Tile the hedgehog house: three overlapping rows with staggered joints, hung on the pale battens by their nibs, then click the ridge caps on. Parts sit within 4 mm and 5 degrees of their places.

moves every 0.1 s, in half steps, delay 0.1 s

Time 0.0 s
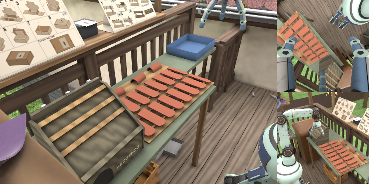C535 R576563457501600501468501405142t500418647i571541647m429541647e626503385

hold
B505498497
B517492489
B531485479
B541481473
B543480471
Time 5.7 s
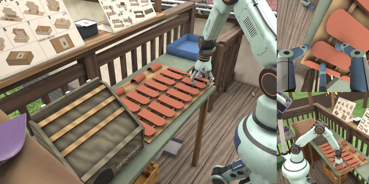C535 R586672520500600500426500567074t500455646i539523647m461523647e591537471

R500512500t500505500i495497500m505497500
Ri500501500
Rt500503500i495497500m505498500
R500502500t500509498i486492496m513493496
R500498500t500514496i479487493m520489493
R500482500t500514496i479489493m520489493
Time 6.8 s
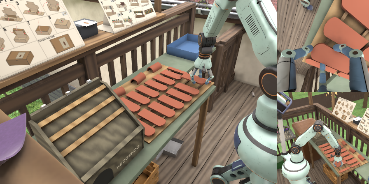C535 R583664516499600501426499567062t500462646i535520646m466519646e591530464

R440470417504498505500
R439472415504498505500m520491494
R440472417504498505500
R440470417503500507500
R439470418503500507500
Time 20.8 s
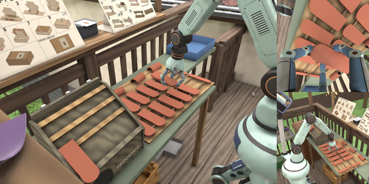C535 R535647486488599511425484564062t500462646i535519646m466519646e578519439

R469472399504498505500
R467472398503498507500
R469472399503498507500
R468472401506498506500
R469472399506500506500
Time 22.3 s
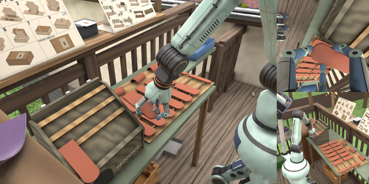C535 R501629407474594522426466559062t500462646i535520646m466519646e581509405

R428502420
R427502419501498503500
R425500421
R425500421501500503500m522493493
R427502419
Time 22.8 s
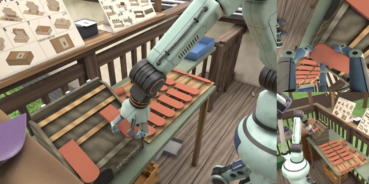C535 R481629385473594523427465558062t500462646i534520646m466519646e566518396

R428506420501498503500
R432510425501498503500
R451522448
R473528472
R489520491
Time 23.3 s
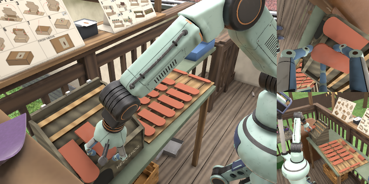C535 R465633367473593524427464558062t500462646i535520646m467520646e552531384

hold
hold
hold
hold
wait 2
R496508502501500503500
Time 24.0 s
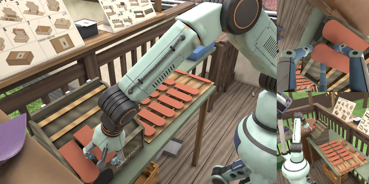C535 R464635366472593523427463558062t500462646i535520646m467520646e550533383

R492518504
R491522506499498502500
R492520504499498502500t500511498i477492493m522493493
R496514499
R497508493t500508498i483494495m517494495
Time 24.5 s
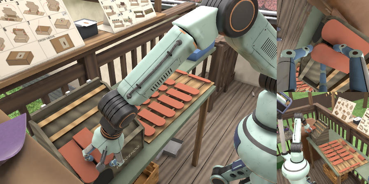C535 R462639368470593523427463557062t500462646i535520646m467520646e548535383

Rt500503499i494498499m506498499
Rt500499500i501500500m500501500
R498500499t500497500i503501500m498502500
Rt500495500i505502500m497502500
Rt500493500i506502500m496503500
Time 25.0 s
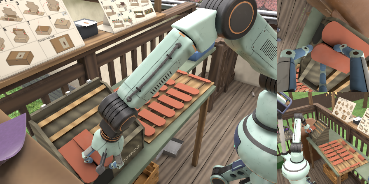C535 R462640367470593523427462557066t500460646i536521646m464521646e548536383

Ri506502500m496502500
Ri505502500m498501500
hold
Rt500500501i502501501
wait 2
R508484496i500501500
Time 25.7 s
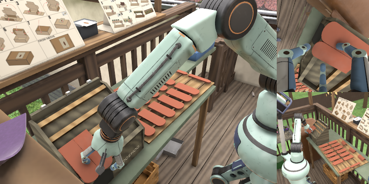C535 R462640366470593523427462557078t500454647i542524647m460523646e548536382

R519466493
R540460512498500499500i498499500
R558468539497500498500
R569478566496502495500
R573488578497502493500
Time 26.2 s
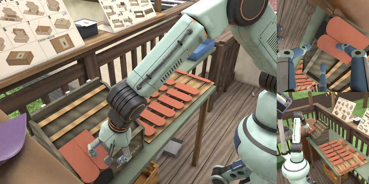C535 R470633369470593522427463557077t500454647i541524647m460523646e555528386

R575494582497502493500
R573496581496502495500
R574494583494502494500
R574494583496502492500
R574494583497502493500
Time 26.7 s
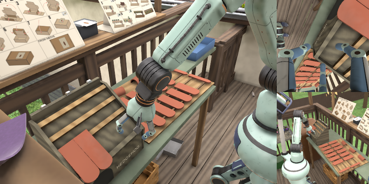C535 R490631391475595518426469560077t500454647i541523647m460523646e570515399

R571496581497502493500
R571500581497502493500
R571506584497502493500
R566510585497502493500
R565516587497502493500
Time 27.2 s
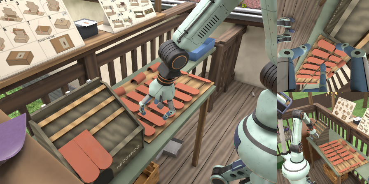C535 R510630414480597515425475562077t500454647i541523647m460523646e585508408

R565522587497502493500
R562526587496502495500
R559532588496502495500
R556534588497502493500
R555536587497500493500
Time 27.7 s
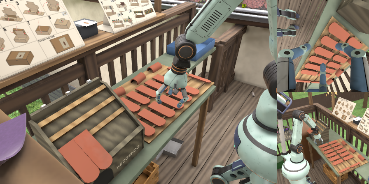C535 R528637437485598511425481564077t500454647i541523647m460523646e589507414

R556536588497500493500
R556536588497502493500
R556536588497502493500
R556538588497502493500
R555538590497500493500
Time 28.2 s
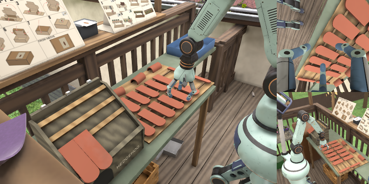C535 R543646461490599507425488566077t500454647i541523647m460523646e585511425

R555536590499500494500
R556536588499502494500
R556538588497502493500
R555538587497500493500
R555536587497500493500
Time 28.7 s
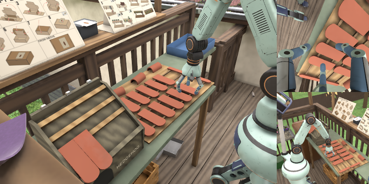C535 R559656485495600503426495567077t500454647i541523647m460523646e582519443

R552534583497502493500
R542528567
R530520544499500497500
R514510522
hold
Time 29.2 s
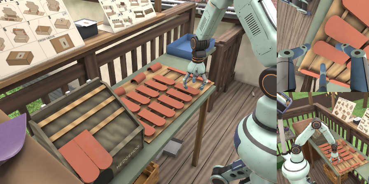C535 R572664504499600500426500568077t500454647i541523647m460523646e584528459

hold
hold
R500500500
hold
hold
R497514501
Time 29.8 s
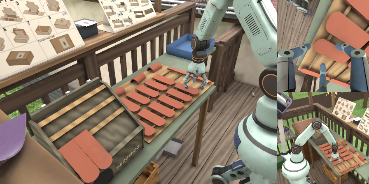C535 R572665505500600500426500567077t500454647i541523647m460523646e585529459

R497530501
R497538501
R498536499t500506500i495497500m505497500
R500528500t500502500i498499500m502499500
R500522500t500507499i491495499m509495499
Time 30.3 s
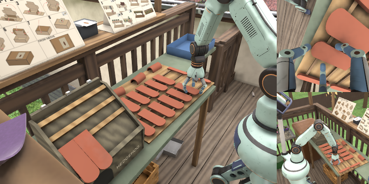C535 R572673505500600500426500567072t500457647i539522647m462522646e582533463

R500512500t500505500i495497500m504497500
Rt500505500i499500500m504498500
Rt500504499i494497499m505497499
Rt500510498i486492496m513492497
R500498500t500515496i478487493m520488494
R500480500m520489494
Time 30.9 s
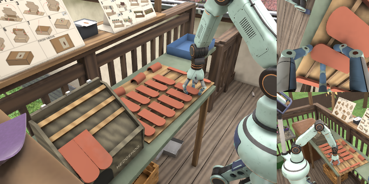C535 R572675505500600500426500567063t500461646i535520646m466519646e582535465

R498460496
R485442480m520491494
R468434462502498501500i480489494
R448442441502498504500
R436458426502500504500
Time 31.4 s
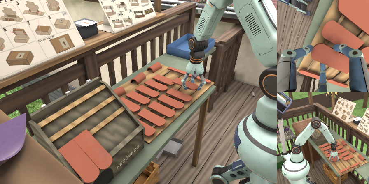C535 R567662499499600501426498567062t500462646i535520646m466519646e583527456

R434466419502500504500
R434468419504498505500
R430468417504498505500
R430468417503500507500
R432468418503500507500
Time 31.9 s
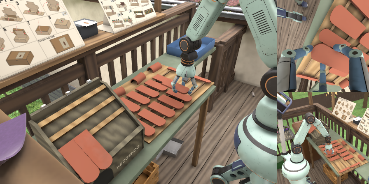C535 R548653477496600505425493566062t500462646i535520646m466519646e580518438

R434468419503498507500
R435468418503498507500
R436466416504500508500
R437466414508500510500
R441468412508498513500
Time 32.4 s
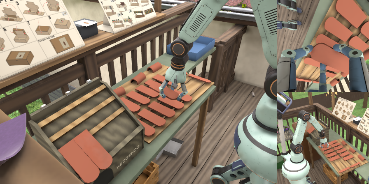C535 R530644455490599510426486566062t500462646i535520646m466519646e581512423

R450470413510498514500i479490494m520492494
R460472420512500515500
R471478439510500514500
R484486460507500512500
R484488460507500512500
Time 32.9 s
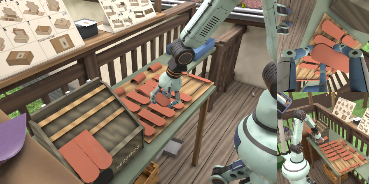C535 R519637435478596519428470562062t500462646i535520647m467519646e585509413

R478486447510500514500
R463484429512500515500
R449484415512500515500
R435488413510500514500
R427496419508500510500
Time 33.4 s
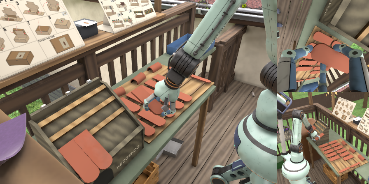C535 R508633417466590529432456558062t500462646i535520647m467519646e585508408

R423504424503500507500
R428512432502498504500
R447522453
R472528474501500503500
R489520491
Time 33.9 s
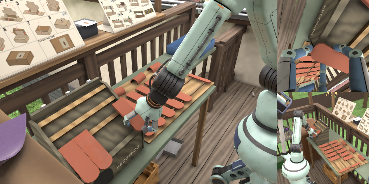C535 R491637401463587532433451556062t500462646i535520647m467520646e570515399

Ri478491493m521492493
hold
hold
hold
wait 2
R496508502500498500500
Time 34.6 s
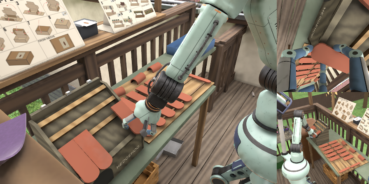C535 R490638400462587531434451557062t500462646i535520646m467520646e567517398

R493518503
R495522504499498502500
R498518503497498501500
R504512505
R507506504t500510498i483493496m516494496
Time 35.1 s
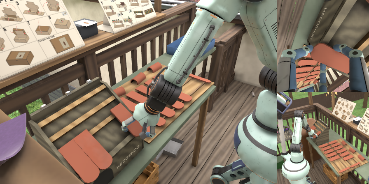C535 R489643401462587530433451556062t500462646i535520646m467520646e564519398

Rt500503499i494498499m506498499
Rt500499500i501500500m499501500
Rt500497500i502501500m497501500
Rt500495500i504502500m496502500
Rt500493500i505503500m495503500
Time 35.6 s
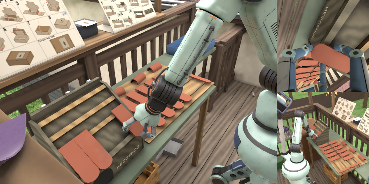C535 R490643401462587529433452556066t500460646i537521647m464521646e564519398

Ri503502500
hold
Rt500499500
hold
hold
R508484496
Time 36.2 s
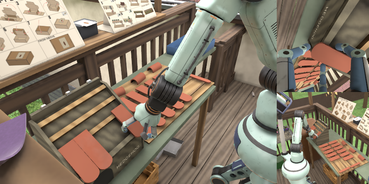C535 R490643401461587530433451556077t500453646i540523647m460523646e564519398

R519468493
R539460507498500496500
R556462528494500494500
R565472551494500491500
R570484568492502490500
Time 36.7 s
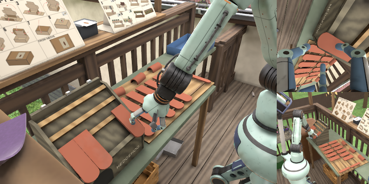C535 R499635404464589527432455557077t500453646i540523647m460523646e574513401

R566494581491502489500
R557502587493502488500
R547510592493502488500
R540516594492502490500
R531522598494502491500
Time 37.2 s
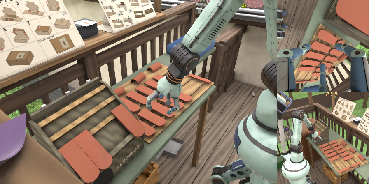C535 R516635427473594520429466561077t500453646i540523647m460523646e586508410

R527526600496500492500
R522526599496500492500
R521526598496500492500
R521526598496500492500
R521526598496500492500
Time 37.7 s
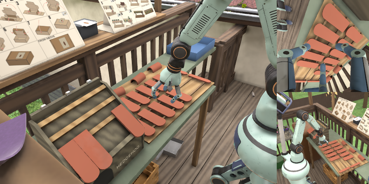C535 R523642454480597515427475564077t500453646i540523647m460523646e582511419

R522528599496500492500
R523528598496500492500
R522528597496502492500
R521528598496502492500
R521528601497500493500
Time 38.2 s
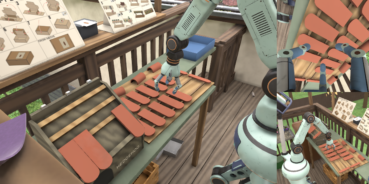C535 R529650481487599510426484566077t500453646i540523647m460523646e575518434

R522528599497500493500
R522528597496502492500
R521528598496502492500
R521528598496500492500
R522528599496500492500
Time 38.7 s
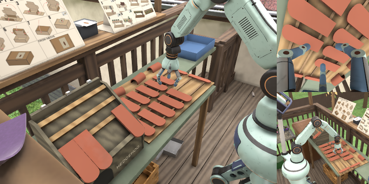C535 R535657508494600505426492567077t500453646i540523647m460523646e572530453

R522528597496502495500
R521526591496502495500
R515520571497500493500
R510514550
R505506525
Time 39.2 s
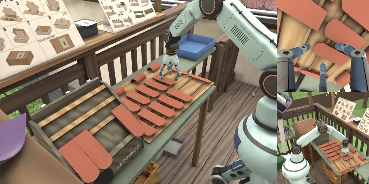C535 R541664531500600500426500567077t500453646i540523647m460523646e572547469

hold
R500500500500502500500
hold
R500500500500500500500
hold
hold
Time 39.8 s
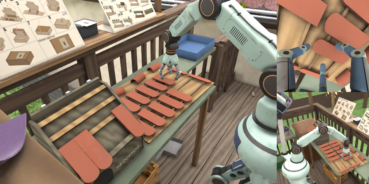C535 R541665533500600500426500568077t500453646i540523647m460523646e572549471

R500516500
R501532503
R501540503
R502538501t500506500i495497500m505497500
R502532501t500501500i498499500m502499500
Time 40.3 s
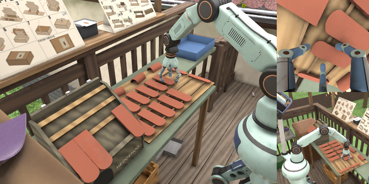C535 R541671533500600500426500568077t500454646i540523647m460523646e571552472

R500522500t500507500i491495499m509495499
R500512500i495497500m504497500
Rm504498500
Ri495498499m504498499
Rt500508498i487493496m513493497
R500498500t500514496i480489493m520489494
R500480500t500515496i479489493m521489493
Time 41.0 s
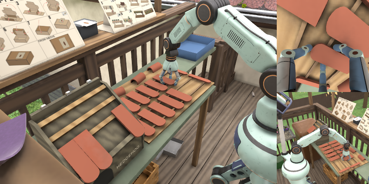C535 R542675533500600500426500568064t500460646i535520646m465520646e571555474

R498458496m520490494
R495440475502500501500
R489432449503500502500
R482444423506498506500m520490494
R477460405506498506500
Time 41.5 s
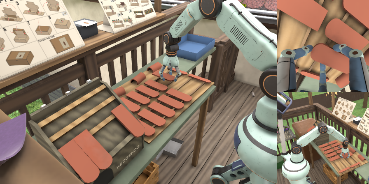C535 R540664528499600501426499568062t500461646i534519646m466519646e572545468

R477466398506500506500
R477466398504500508500
R478468396504498508500
R477468395506498506500
R477468398506500506500
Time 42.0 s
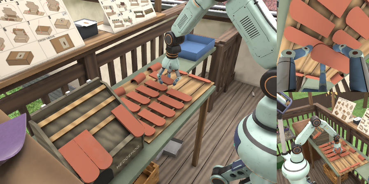C535 R534654501492599507426489566062t500461646i534519646m466519646e573527448

R477468398503500507500
R478468396503498507500
R478468396506498506500
R475468397504500508500i479490494m521491494
R475468397504500508500
